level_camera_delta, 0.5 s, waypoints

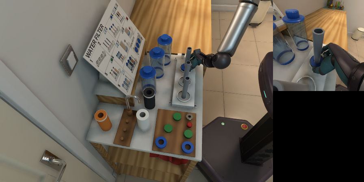R 205 813 714, -54 84 6, 12 1 99, 33, tips 15 14 124, 15 79 125, 6 45 63, -10 43 56, -22 42 51. Base. Camera 868, -8 82 57, 100 9 0

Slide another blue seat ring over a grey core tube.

R500499499500500500509t500494500i500508500m500499510r500498507l501497507 B500500500
